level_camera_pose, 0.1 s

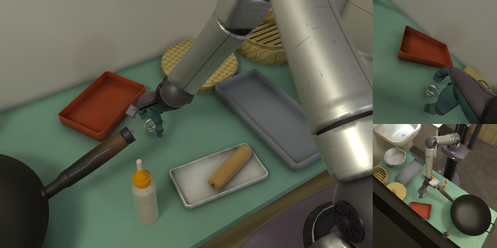R -92 729 665, -1 100 0, -53 0 85, 68, tips 15 6 125, 23 88 125, 6 88 126, -10 40 62, -21 40 57. Base. Camera 1620, 0 74 67, 100 -1 0
R477682416499600500447500585068t500500500i500500500m500500500r500500500l500500500 B500500500

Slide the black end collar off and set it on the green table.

R477673416501600495447504585069t500499500i501500500m500501500r500501503l500500502
